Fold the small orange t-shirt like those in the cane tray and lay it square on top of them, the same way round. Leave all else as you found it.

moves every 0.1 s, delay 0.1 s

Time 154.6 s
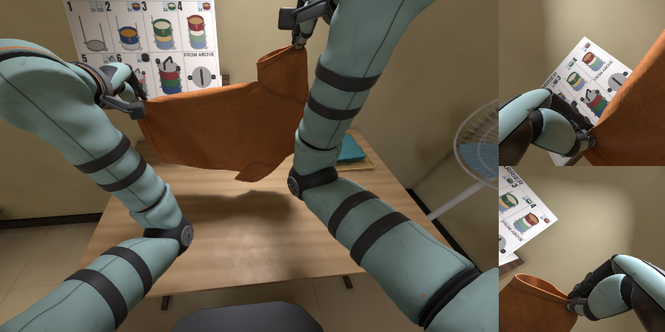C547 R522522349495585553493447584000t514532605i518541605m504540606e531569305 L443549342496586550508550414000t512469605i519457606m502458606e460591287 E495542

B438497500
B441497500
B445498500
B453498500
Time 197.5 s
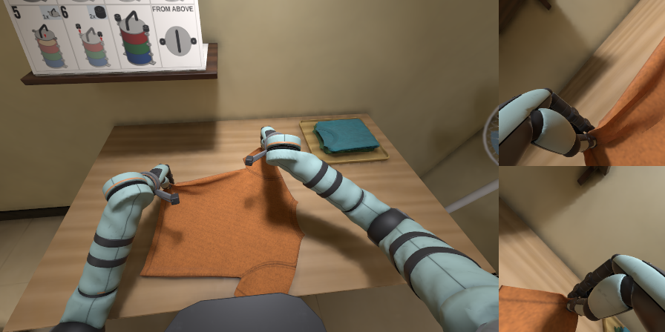C551 R514611362497594535492465593000t514533605i518541605m504540606e578600287 L439623332498598518508518402000t512469605i518458605m502459605e419621240 E495542

R499507513498500500500 L499503512497500500500
R499506513498499499500 L499503512497500500500
R500506513497500499500 L500503512498500500500
R500506513498500500500 L500502512498500500500
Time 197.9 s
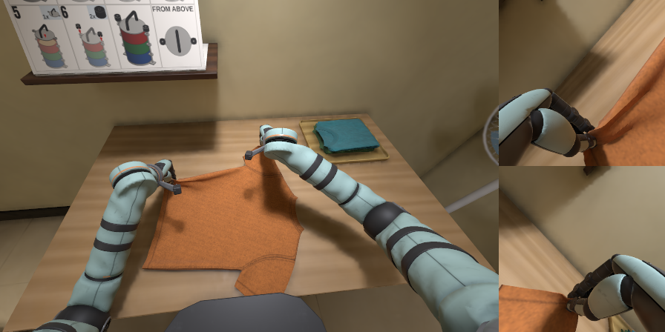C551 R513614368498595531491469595000t514533605i518541605m504540606e576598289 L439625337499599513509513401000t512469605i518458605m502459605e420619246 E495542

R500506512498500500500 L499501511498500500500
R500505512498500500500 L499501511498500500500
R500505512498500500500 L499502512498500500500
R499505512498500500500e494491508 L500502512498500499500
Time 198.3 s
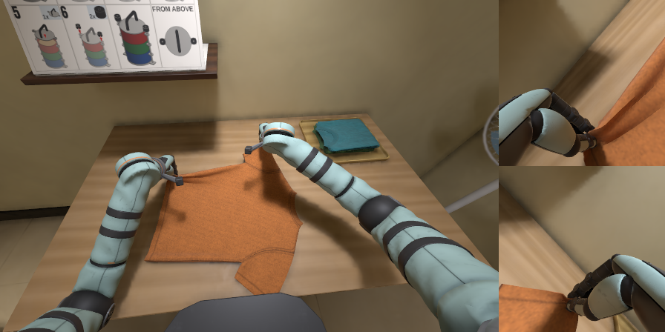C551 R513618374498596527492473596000t514533605i518541605m504540606e573595292 L439627343498600510509510401000t512469605i518458605m502459605e421617251 E495542

R499505512498500500500 L500501511498500499500
R500505512498500500500 L499501511498500500500
R500505512498500500500 L499501511498500500500
R500504511498500500500 L499501511498500500500
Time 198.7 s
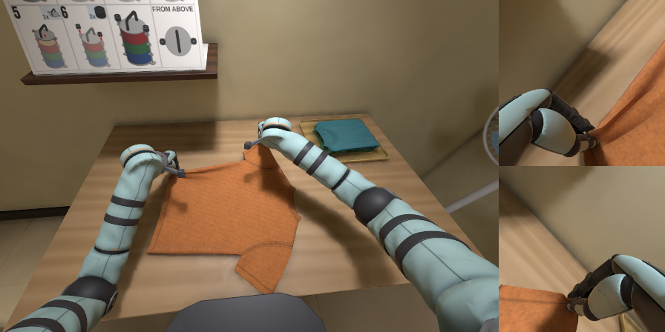C551 R513621380498597524492476597000t514533605i518541605m504540606e571592295 L438628348499600506509506401000t512469605i518458605m502459605e421615256 E495542

R500504511498500500500 L500501511498500500500
R500504511498500500500 L500500511498500500500
R500503511498500500500 L499500511498500500500
R499503510498500500500 L499500511498500500500
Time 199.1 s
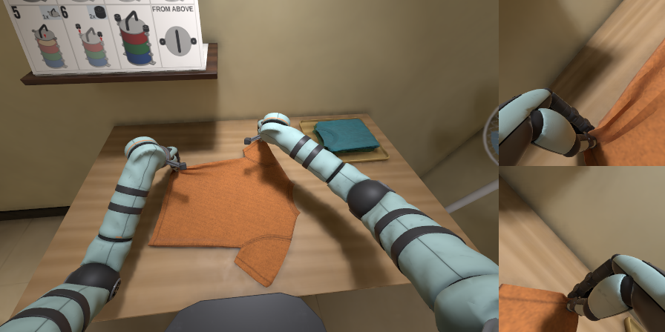C551 R513624385498598520492480598000t514533605i518541605m504540606e567589297 L438629353500600502509502400000t512469605i518458605m502459605e422612261 E495542

R499502510498500500500 L500499510498500500500
R500502510 L500498509
R501500505499500500500 L500498505499500500500
R500498500 L500499501
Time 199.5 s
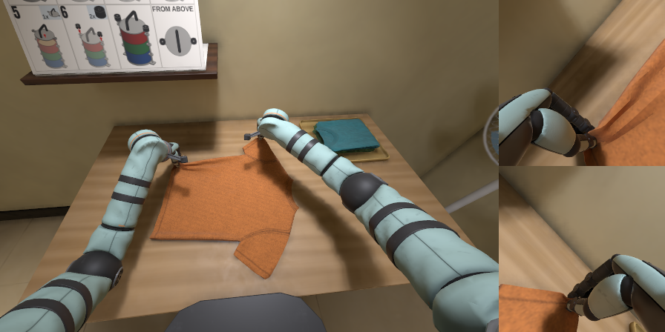C551 R512626389498598517492483598000t514533605i518541605m504540606e562586300 L438630358500600500509500400000t512469605i518458605m502459605e423609266 E495542

hold
L500498499
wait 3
L500499500
hold
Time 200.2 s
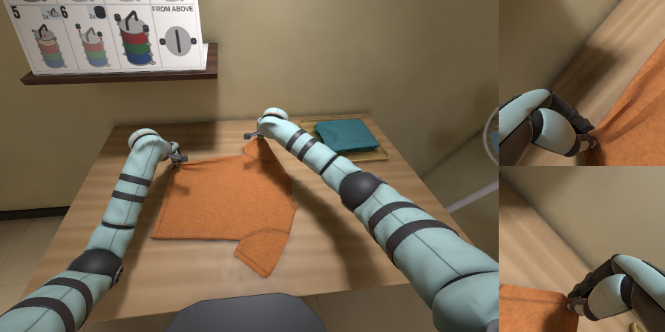C551 R512625390498599517491483598000t514533605i518541605m504540606e562585300 L438630358500600499509499400000t512469605i518458605m502459605e423609267 E495542

hold
hold
L500497500t503482493i499510495m501503498
L500497502t501505501i500488503m500483503
L500497503t501532501i501466502m499463502
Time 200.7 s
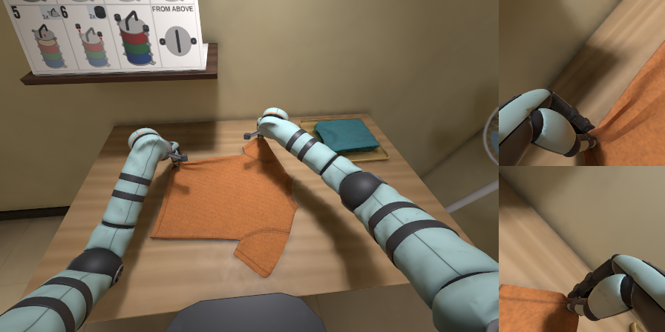C551 R512625390498599517492483598000t514533605i518541605m504540606e562585300 L438630359500600499509499400000t512469605i520458606m502458606e423608267 E495542

L500497503t500542498i500459500m500455499
L500497503t500537497i498468498m501466497
L500497503t500519496i498478495
L500498503
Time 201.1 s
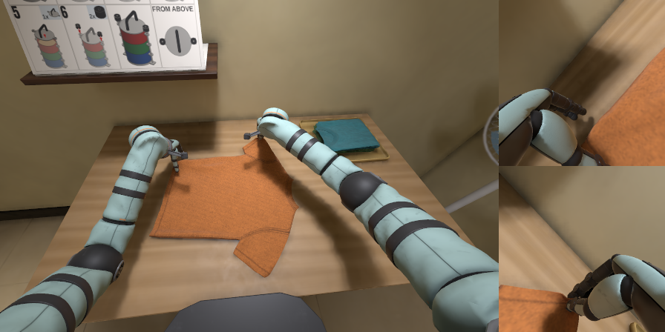C551 R512625390498599517492483598000t514533605i518541605m504540606e562585300 L438629361500600499509499400078t513507604i519419607m502414606e423607269 E495542

L500498503
L500498502
L500498501
hold
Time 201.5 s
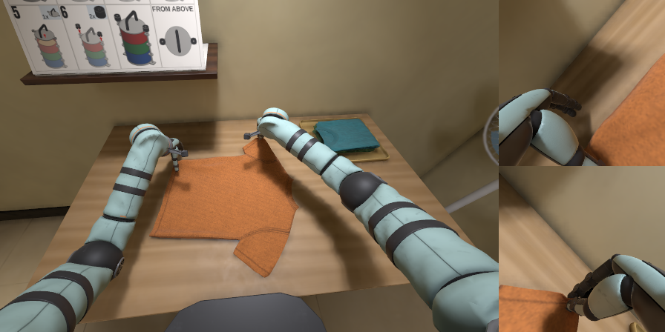C551 R512625390498599517491483598000t514533605i518541605m504540606e562585300 L437629362500600499509499400080t513511603i518411604m503410605e423606270 E495542

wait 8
L501495500500501500500t500493501i500506501m501502500
L501492501500502500500t500487501i500513501m501508500e496495504
L500492501501502500500t500484501i500516501m500512500
L500492501501502500500t500487500i500514500m500512500
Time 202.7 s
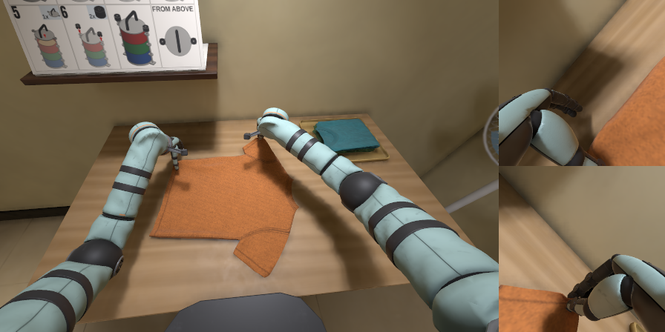C551 R512625390498599517491483598000t514533605i518541605m504540606e562585300 L438628363500600499507499400077t513505604i518417605m504413605e422605271 E495542

L500492502500502500500t500487500i500514500m500512500
L501494502500502500500t500486500i500513500m500512500
L501495501500502500500t500492500i500511500m500512500
L500496501500502500500t500495500i500505500m500512500
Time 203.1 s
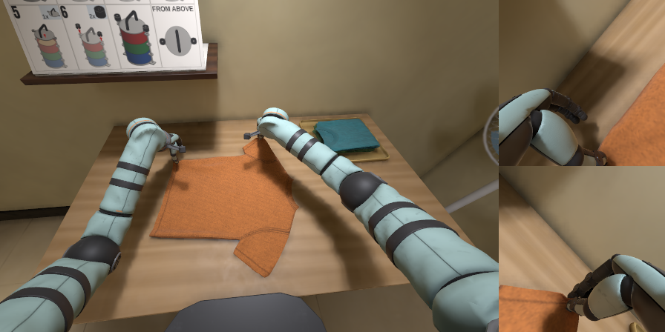C551 R512625389498599517491483598000t514533605i518541605m504540606e562585300 L438625364500600500504500400044t513488604i518435605m504428605e422604272 E495542

L500496502t500497500i500503500m500505500
L501496502500501500500t500497500m500505500
L501495502t500497500m500503500
L500495503500501500500t500497500i500502500
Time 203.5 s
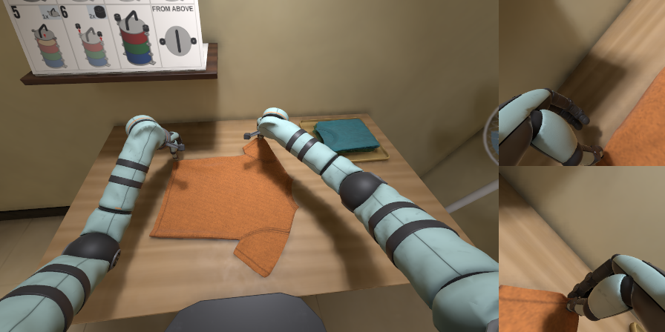C551 R512625389498599517491483598000t514533605i518541605m504540606e562585300 L438625365500600499502499400031t513483604i518441605m504438605e422603273 E495542

L500496503t500499500i500500501
L501497502500501500500t500495499i500503499m500502499
L501497502500502500500t500499500i500499500m500501500
L500497503
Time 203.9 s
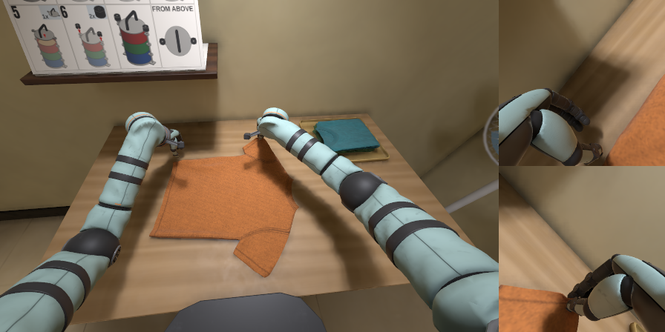C551 R512625389498599517492483598000t514533605i518541605m504540606e562585300 L438624366500600499501499400026t513480604i518442605m504441605e422601275 E495542

L500497503500501500500
L501497503501501500500t500501500
L501498503501501500500
L500498503500501500500
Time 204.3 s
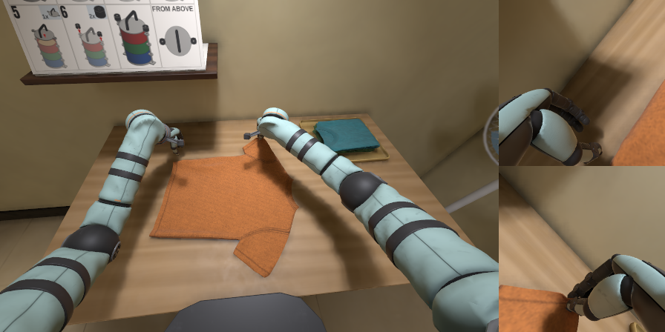C551 R512625389498599517491483598000t514533605i518541605m504540606e562585300 L438623368500600500498500400026t513480604i518441605m504441605e422600276 E495542

hold
hold
hold
hold
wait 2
